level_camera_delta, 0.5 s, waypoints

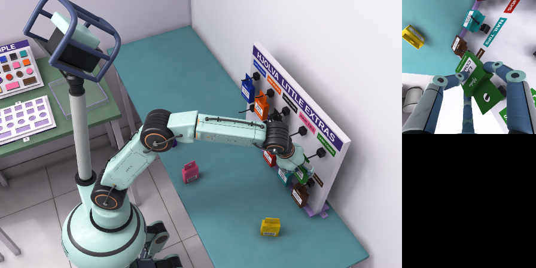R 307 1100 771, 43 88 19, 80 -47 37, 46, tips 0 -10 147, 38 17 147, -38 18 148. Base. Camera 2231, -2 76 64, 100 2 0

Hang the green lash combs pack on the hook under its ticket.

R526505513500500499485i484496497m515497497 B500500500
